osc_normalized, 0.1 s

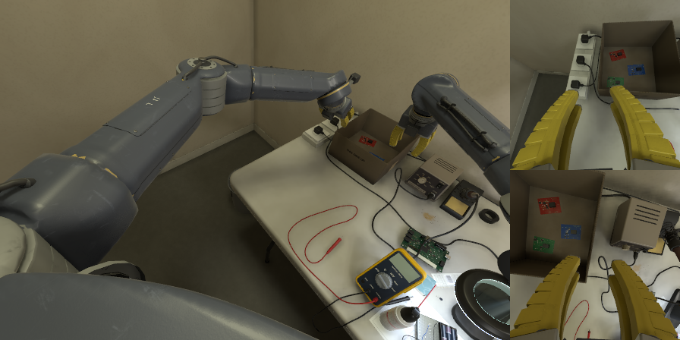R 812 -233 187, 23 -16 -96, -41 -91 5, 51. L 838 13 222, 62 -17 -77, -32 -95 -5, 51. Camera 91 29 740, 59 24 -77, 38 -92 0

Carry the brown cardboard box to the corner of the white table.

[0.010, 0.001, -0.012, -0.005, -0.024, -0.033, 0.09, 0.037, -0.019, -0.028, -0.006, -0.061, -0.030, 0.10]
